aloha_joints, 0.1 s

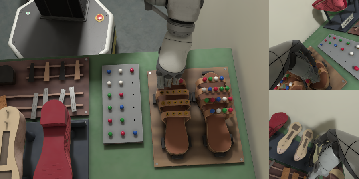R joints 87 30 -58 91 -125 95 -108, 630 56 301, 0 0 -100, 100 0 0, 104, tips 9 -10 133, 25 112 135, 7 113 135, -11 113 131. L joints -3 43 14 116 47 -74 1, 522 522 73, 7 -1 -100, -99 12 -7, 0, tips 18 -39 122, 19 -60 124, 7 -47 74, -11 -44 65. Torso joints 745. Base. Camera 862 483 839, -37 -5 -93, -9 100 -2
[-0.052, 0.749, 0.249, 2.028, 0.826, -1.294, 0.013, 0.00, 0.018, -0.039, 0.122, 0.019, -0.060, 0.124, 0.007, -0.047, 0.074, -0.011, -0.044, 0.065, 1.524, 0.521, -1.008, 1.585, -2.179, 1.657, -1.889, 1.00, 0.009, -0.010, 0.133, 0.025, 0.112, 0.135, 0.007, 0.113, 0.135, -0.011, 0.113, 0.131, 0.745, 0.000, 0.000, 0.000]

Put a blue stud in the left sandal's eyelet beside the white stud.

[-0.055, 0.743, 0.245, 2.020, 0.821, -1.283, 0.006, 0.01, 0.018, -0.044, 0.121, 0.020, -0.057, 0.121, 0.007, -0.047, 0.074, -0.011, -0.044, 0.066, 1.524, 0.521, -1.008, 1.584, -2.179, 1.657, -1.889, 1.00, 0.009, -0.010, 0.133, 0.025, 0.112, 0.135, 0.007, 0.113, 0.135, -0.011, 0.113, 0.131, 0.745, 0.000, 0.000, 0.000]
